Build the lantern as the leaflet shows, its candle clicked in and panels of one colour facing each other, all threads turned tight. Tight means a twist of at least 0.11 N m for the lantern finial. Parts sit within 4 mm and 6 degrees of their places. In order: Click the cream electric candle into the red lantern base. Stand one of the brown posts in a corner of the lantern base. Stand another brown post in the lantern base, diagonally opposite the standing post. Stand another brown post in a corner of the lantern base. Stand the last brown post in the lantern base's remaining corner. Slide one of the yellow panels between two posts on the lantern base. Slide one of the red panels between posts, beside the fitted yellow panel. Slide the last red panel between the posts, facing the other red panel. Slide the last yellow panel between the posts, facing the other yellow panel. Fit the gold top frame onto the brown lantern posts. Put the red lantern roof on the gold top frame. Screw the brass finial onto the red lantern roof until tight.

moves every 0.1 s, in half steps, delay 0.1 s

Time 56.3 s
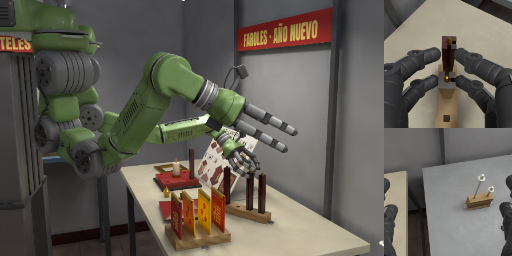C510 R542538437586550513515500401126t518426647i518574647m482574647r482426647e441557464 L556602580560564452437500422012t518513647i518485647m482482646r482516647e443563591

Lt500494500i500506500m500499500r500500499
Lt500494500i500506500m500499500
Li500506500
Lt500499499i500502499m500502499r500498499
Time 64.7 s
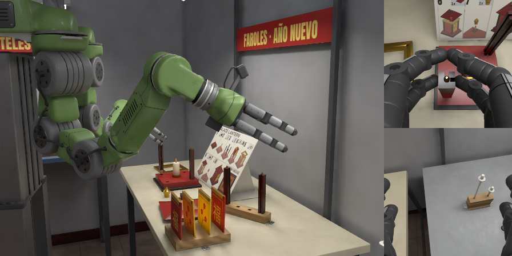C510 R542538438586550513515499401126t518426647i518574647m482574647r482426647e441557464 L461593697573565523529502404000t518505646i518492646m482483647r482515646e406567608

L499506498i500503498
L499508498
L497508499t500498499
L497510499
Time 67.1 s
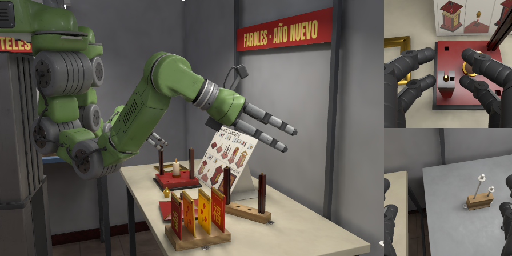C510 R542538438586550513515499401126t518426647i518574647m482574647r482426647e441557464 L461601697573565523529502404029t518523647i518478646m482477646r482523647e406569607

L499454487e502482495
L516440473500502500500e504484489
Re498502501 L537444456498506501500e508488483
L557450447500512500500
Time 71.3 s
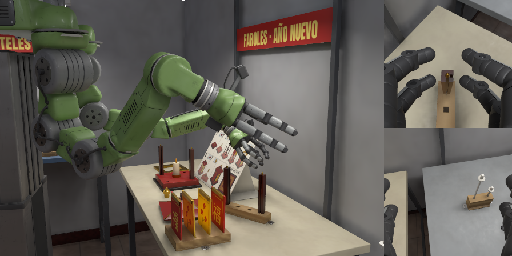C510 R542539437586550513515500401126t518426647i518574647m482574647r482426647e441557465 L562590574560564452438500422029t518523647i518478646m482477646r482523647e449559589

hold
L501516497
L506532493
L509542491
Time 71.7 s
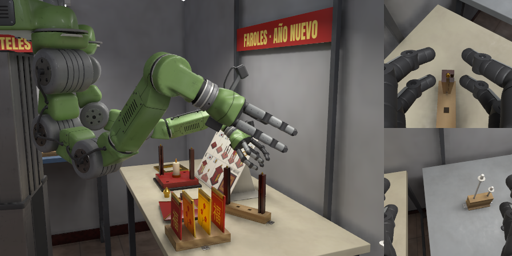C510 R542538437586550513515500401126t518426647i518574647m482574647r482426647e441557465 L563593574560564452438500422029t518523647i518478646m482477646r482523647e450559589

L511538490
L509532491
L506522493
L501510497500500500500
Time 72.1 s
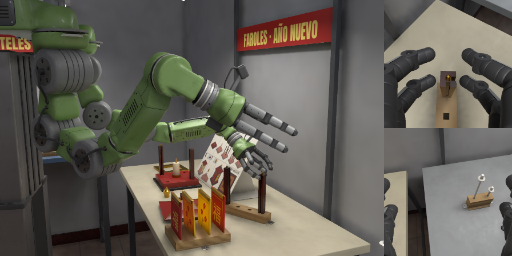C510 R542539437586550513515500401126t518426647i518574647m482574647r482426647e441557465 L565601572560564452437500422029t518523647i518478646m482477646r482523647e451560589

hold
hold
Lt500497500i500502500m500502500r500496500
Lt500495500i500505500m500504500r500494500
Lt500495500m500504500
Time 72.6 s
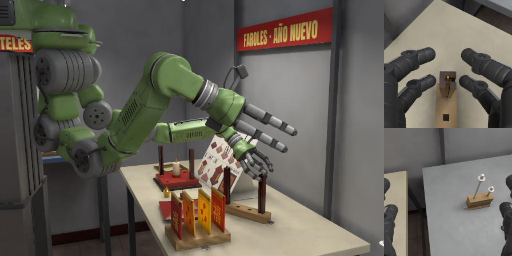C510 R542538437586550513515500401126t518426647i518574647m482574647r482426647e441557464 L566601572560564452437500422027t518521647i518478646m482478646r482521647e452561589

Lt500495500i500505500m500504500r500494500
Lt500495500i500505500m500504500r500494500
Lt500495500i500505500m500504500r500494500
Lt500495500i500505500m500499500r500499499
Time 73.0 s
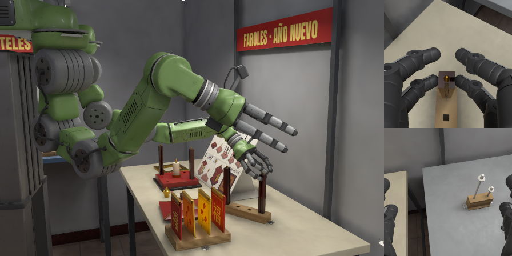C510 R542539437586550513515500401126t518426647i518574647m482574647r482426647e441557465 L566601572560564452437500422014t518515647i518484647m482482647r482515647e452561589

Lt500495500i500505500m500499500
Lt500495500i500505500
Lt500495500i500505500m500501500
Lt500495500i500505500
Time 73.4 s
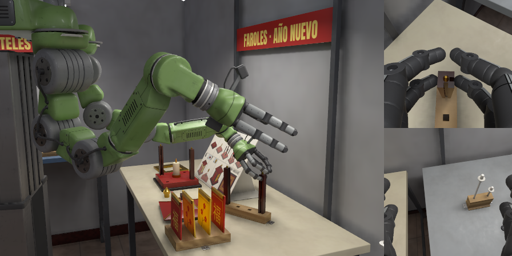C510 R542538437586550513515500401126t518426647i518574647m482574647r482426647e441557465 L566601572560564452437500422002t518508647i518490647m482481647r482515647e452561589

Li500505500
Lt500497498i500504498m500506498r500495498
Lt500491495i500514493m500516494r500485494
Lt500497498i500505497m500507498r500493498
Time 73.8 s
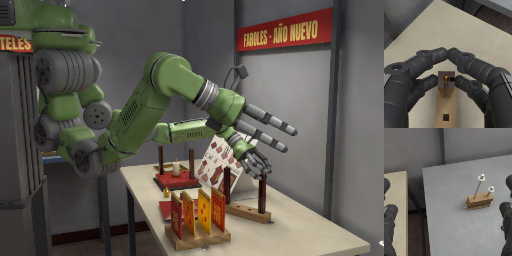C510 R542538437586550513515500401126t518426647i518574647m482574647r482426647e441557465 L566601572560564452437500422000t518506647i518493647m482482647r482515646e452561589

L498492501t500498499i500503498m500504499r500496499
L498484501
L496474502
L496468502
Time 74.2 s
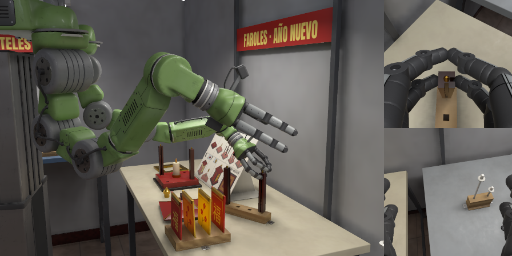C510 R542539437586550513515500401126t518426647i518574647m482574647r482426647e441557465 L566600572560564452437500422000t518506646i518493646m482482647r482515646e452560589

L498464501
L498468501
L498478501
hold
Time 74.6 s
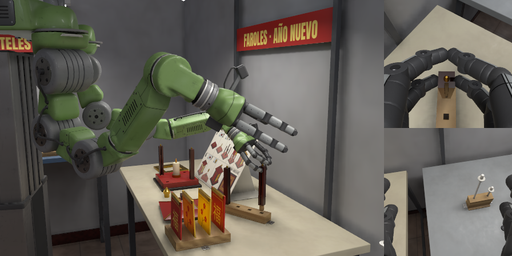C510 R542538437586550513515500401126t518426647i518574647m482574647r482426647e441557465 L566593572560564452437500422000t518506646i518493646m482482647r482515646e452558589

hold
L493476510t500498499
L490454522
L485440544500494500500
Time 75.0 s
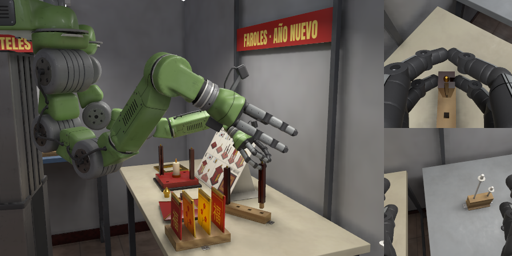C510 R542539437586550513515500401126t518426647i518574647m482574647r482426647e441557465 L565590573560564452438500422000t518506646i518493646m482482647r482515646e452558589

L479440563500488500500
L474440576500484500500
L472442582500482500500
L470448587500482500500
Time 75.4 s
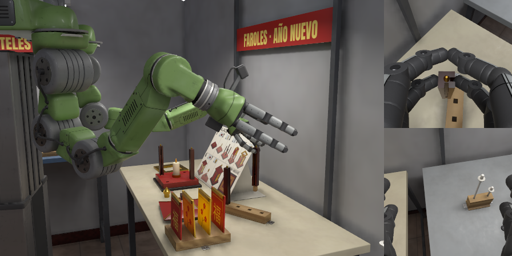C510 R542538437586550513515500401126t518426647i518574647m482574647r482426647e441557464 L561577587564564458445500416000t518506646i518493646m482482647r482515646e449555592

L467454590500482500500
L463462592500482500500
L461468591500482500500
L456476591500482500500
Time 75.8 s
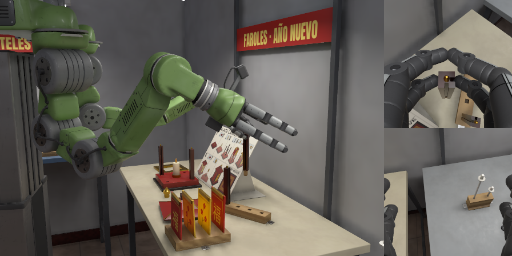C510 R542538437586550513515500401126t518426647i518574647m482574647r482426647e441557464 L554568606569564467457500410000t518506646i518493646m482482647r482515646e444553597

L453482593501480502500
Re502498499 L448490592501480502500e477508522
L447494591500482500500
L447500591500482500500
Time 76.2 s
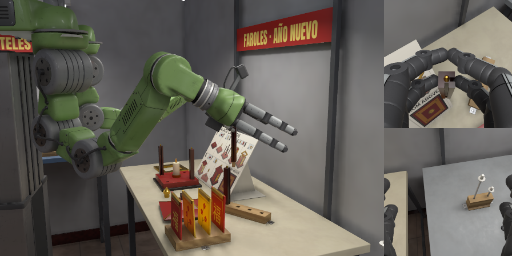C510 R542539437586550513515500401126t518426647i518574647m482574647r482426647e441557465 L544565626573564477470500405000t518506646i518493646m482482647r482515646e439553602

L448498592500482500500
L447498591500482500500
L447498591502482499500
L447500591503480501500
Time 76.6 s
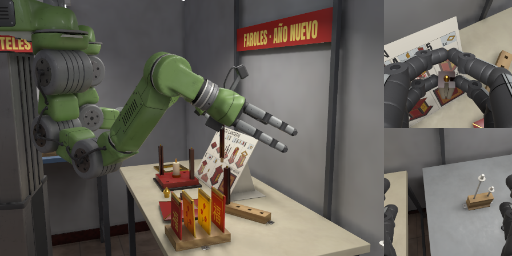C510 R542538438586550513515500401126t518426647i518574647m482574647r482426647e441557465 L533565646576564486483499401000t518506646i518493646m482482647r482515646e433554607

L447500589501480502500
L447500589500482500500
L447504589500482500500
L444510588500480500500
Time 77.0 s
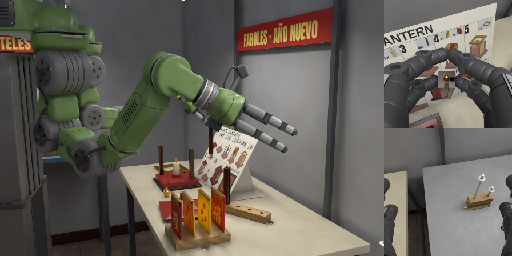C510 R542538438586550513515500401126t518426647i518574647m482574647r482426647e441557465 L522565666577564497496500400000t518506646i518493646m482482647r482515646e429553612

L440516585500480500500i500503499
L440522581503482501500
L440528579503482501500
L438536575500480500500
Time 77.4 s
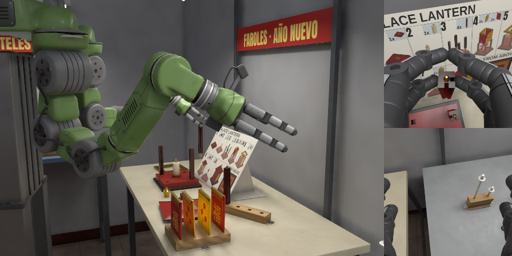C510 R542538438586550513515499401126t518426647i518574647m482574647r482426647e441557465 L510570684576564507510500400000t518506646i518493646m482482647r482515646e425554617

L437542569500480500500
L441546563500482500500
L446548558502482499500
L454550548503484501500
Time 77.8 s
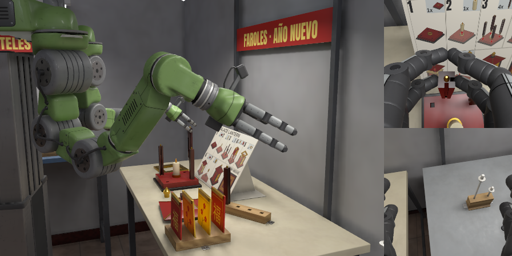C510 R542538438586550513515499401126t518426647i518574647m482574647r482426647e441557465 L497579700575564517523499403000t518506646i518492646m482482647r482515646e421556620

L465548534501488502500i500504498
L477544522
L487536510
L493520503
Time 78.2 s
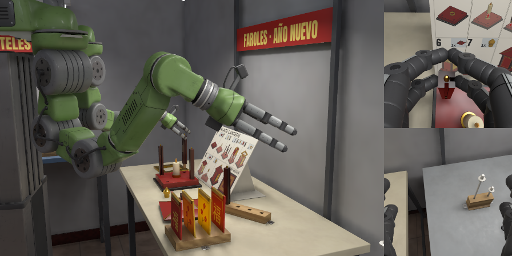C510 R542538438586550513515499401126t518426647i518574647m482574647r482426647e441557465 L491590707573565522530500404000t518506646i518493646m482482647r482515646e418559621

hold
hold
Li500503499
hold
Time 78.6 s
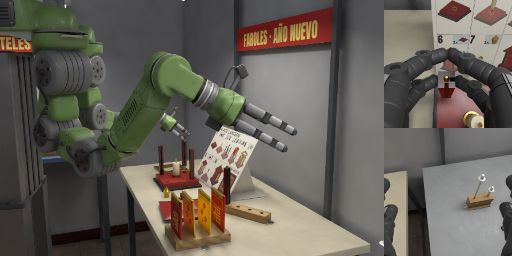C510 R542538438586550513515499401126t518426647i518574647m482574647r482426647e441557465 L490591707573565523530500405000t518506646i518493646m482482647r482515646e418560621

hold
L498498496
L500496496i500504498
hold
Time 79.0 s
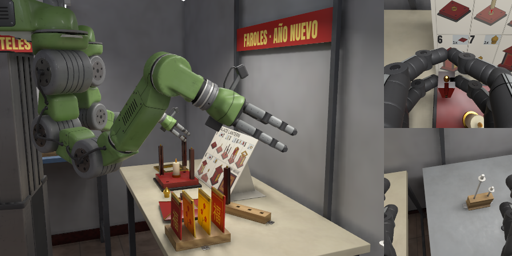C510 R542538438586550513515499401126t518426647i518574647m482574647r482426647e441557465 L491591707573565523530500405000t518506646i518493646m482482647r482515646e418560621

hold
Li500504499
hold
L496500497
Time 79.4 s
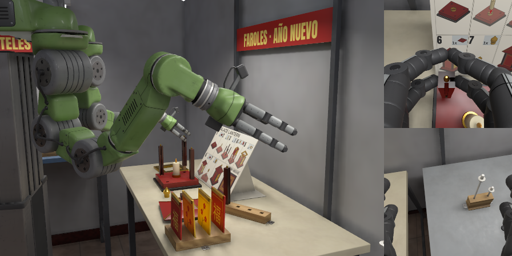C510 R542538438586550513515499401126t518426647i518574647m482574647r482426647e441557465 L491591707573565523530500405000t518506646i518493646m482482647r482515646e418560621

L496504497
L496506500i500503498
L497508499
L497506499t500498499
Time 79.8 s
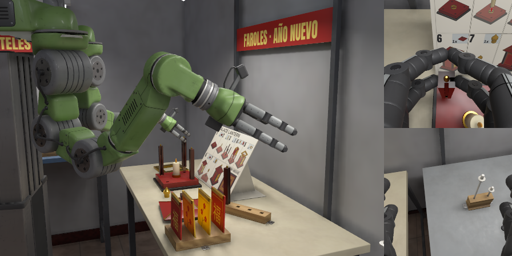C510 R542538438586550513515499401126t518426647i518574647m482574647r482426647e441557465 L490592707573565523530500405000t518506646i518493646m482482647r482515646e418560621

L499504498
L497502499i500504499
hold
hold
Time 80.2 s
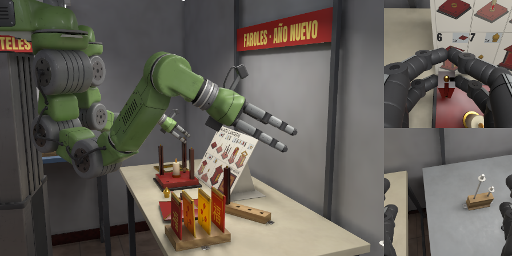C510 R542538438586550513515499401126t518426647i518574647m482574647r482426647e441557465 L490594707573565523530500405000t518506646i518493646m482482647r482515646e418561621

hold
hold
L501498497
hold
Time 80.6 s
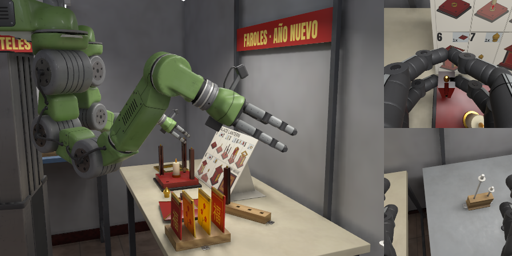C510 R542538438586550513515499401126t518426647i518574647m482574647r482426647e441557465 L490594707573565523530500405000t518506646i518493646m482482647r482515646e418561621

hold
L499498498
hold
hold
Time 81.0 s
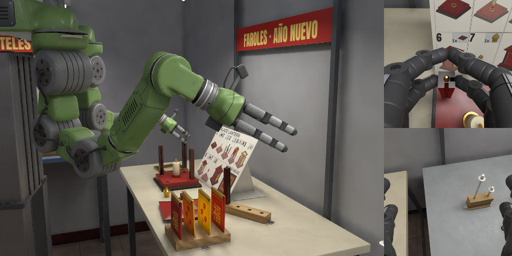C510 R542538438586550513515499401126t518426647i518574647m482574647r482426647e441557465 L491594707573565523530500405000t518506646i518493646m482482647r482515646e418561621

hold
hold
L497500499
L497502499
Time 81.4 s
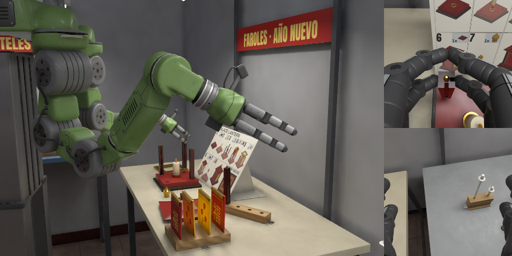C510 R542538438586550513515499401126t518426647i518574647m482574647r482426647e441557465 L491594707573565523530500405000t518506646i518493646m482482647r482515646e418561621

L497504499
L499506498
L499510498
L497512499
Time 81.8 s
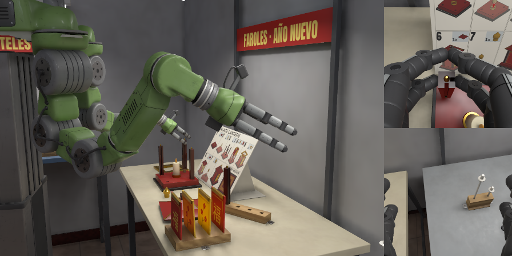C510 R542538438586550513515499401126t518426647i518574647m482574647r482426647e441557465 L491595707573565523530500405000t518506646i518493646m482482647r482515646e418561621

L497514499
L497516499
L499516498
L499512498
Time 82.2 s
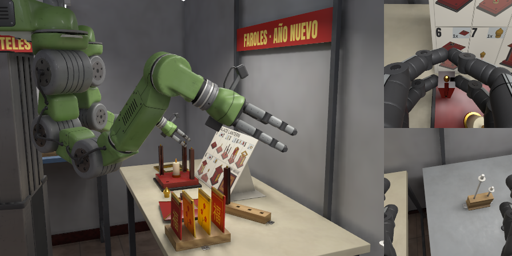C510 R542538438586550513515499401126t518426647i518574647m482574647r482426647e441557465 L491599707573565522530500405000t518506646i518493646m482482647r482515646e418562621

L499506498
hold
hold
L497500499
hold
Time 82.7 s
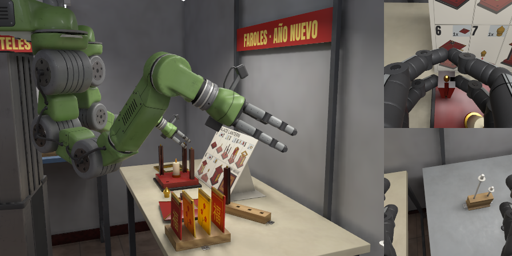C510 R542538438586550513515499401126t518426647i518574647m482574647r482426647e441557465 L491600707573565523530500405000t518506646i518493646m482482647r482515646e418563621

Lt500502500i500499499m500502499r500498499
Lt500510501i500491501m500498500r500504500
Lt500515500i500485500m500496500r500507500
Lt500514500i500486501m500495500r500508500
Lt500508500r500505500
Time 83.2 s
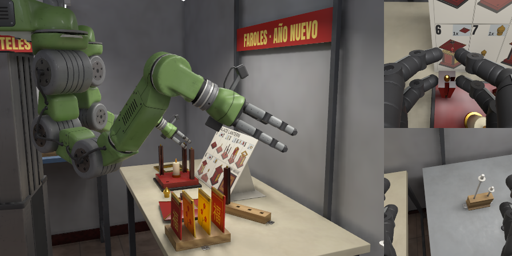C510 R542538438586550513515499401126t518426647i518574647m482574647r482426647e441557465 L491601707573565522530500405018t518517647i518483646m482480647r482519646e418563620

Lm500498500
Li500499500
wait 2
L495476494
L494450487
